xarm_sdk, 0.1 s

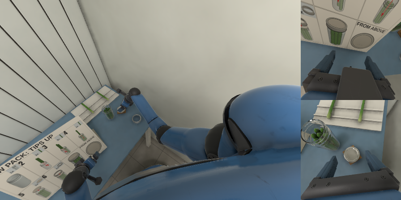R 643 -32 85, 35 44 -83, 78 -63 0, 86. L 336 238 103, 50 4 -87, 36 -92 16, 94. Base. Camera 97 -30 830, 54 -24 -80, -41 -91 0
right.set_servo_cartesian([643.2, -32.1, 84.7, -179.9, -34.2, 51.1])
right.set_gripper_position(780)
left.set_servo_cartesian([335.6, 237.9, 102.7, 169.5, -28.3, 26.5])
left.set_gripper_position(850)
base.move(0.0, 0.0, 0.0)

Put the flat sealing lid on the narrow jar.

right.set_servo_cartesian([647.4, -26.8, 68.5, -179.9, -34.2, 51.1])
base.move(0.1, 0.0, 0.0)
